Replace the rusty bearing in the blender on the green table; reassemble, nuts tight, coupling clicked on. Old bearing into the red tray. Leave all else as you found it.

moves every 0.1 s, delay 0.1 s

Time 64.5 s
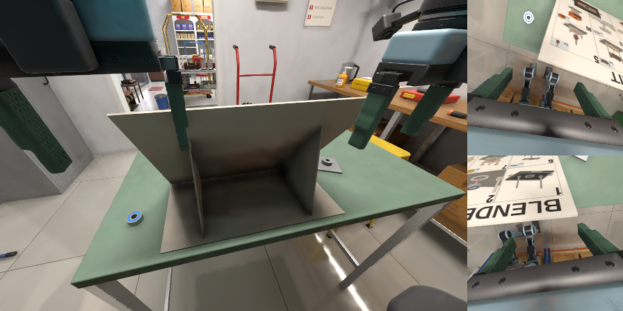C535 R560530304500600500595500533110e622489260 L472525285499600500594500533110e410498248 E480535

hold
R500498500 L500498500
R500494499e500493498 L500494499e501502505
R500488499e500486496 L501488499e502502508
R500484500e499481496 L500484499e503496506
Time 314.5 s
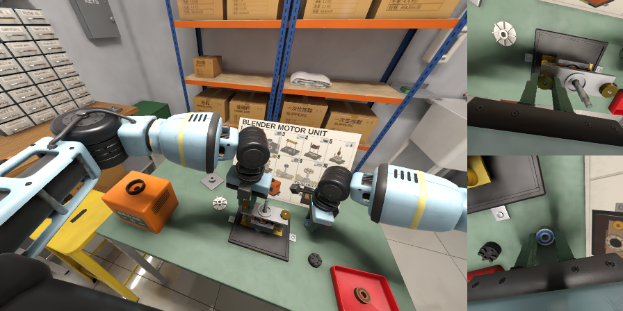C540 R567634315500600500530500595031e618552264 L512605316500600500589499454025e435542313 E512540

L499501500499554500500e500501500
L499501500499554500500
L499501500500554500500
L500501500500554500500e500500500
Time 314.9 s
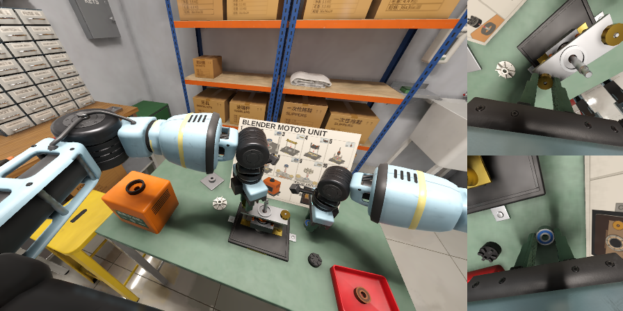C540 R567634315500600500530500595031e618552264 L512605316501600500526500403025e434543313 E512540

L500501500499554500500
L500501500499554500500
L499501500500554500500e500500500
L499501500500554500500
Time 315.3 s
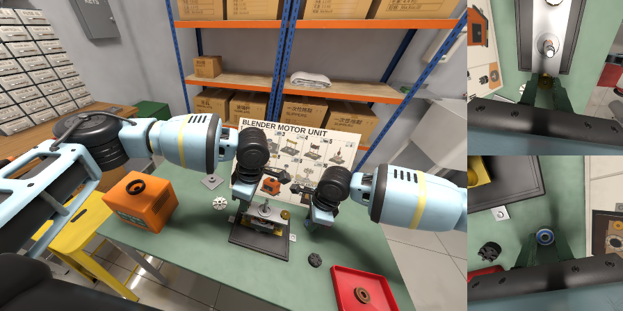C540 R567634315500600500530500595031e618552264 L512605316500600500448500415025e435544313 E512540

L500501500499554500500
L500501500499555500500e500501500
L500501500500555500500
L500501500500554500500
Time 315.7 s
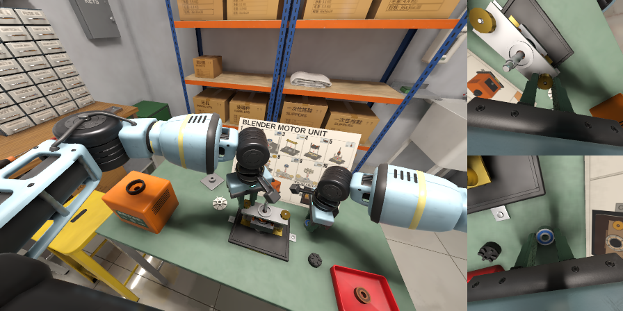C540 R567634315500600500530500595031e618552264 L512606316500600500402500481025e435544313 E512540

L500501500500554500500e500500500
L500501500500554500500
L500501500499554500500
L500501500499554500500e500500500
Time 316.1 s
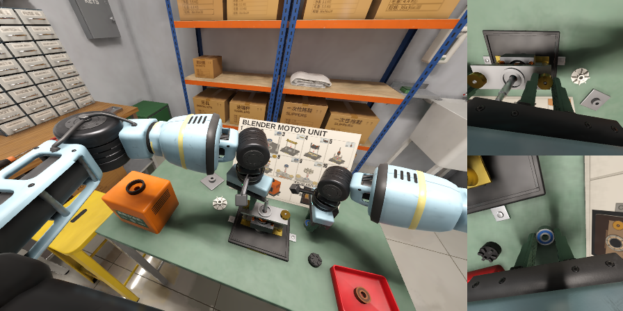C540 R567634315500600500530500595031e618552264 L512606316500600500426500567025e435544313 E512540

L500501500499554500500
L500500500500550499500
L500500500500532499500
L500500500500507500510
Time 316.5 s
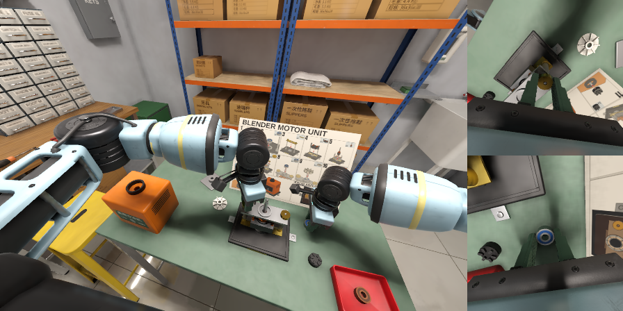C540 R567634315500600500530500595031e618552264 L512606316501600500484500599024e434545313 E512540

L500500500500479500508e501497500
L500500500500457500500
L500500501500447500500
L500500501500446500500e500498500
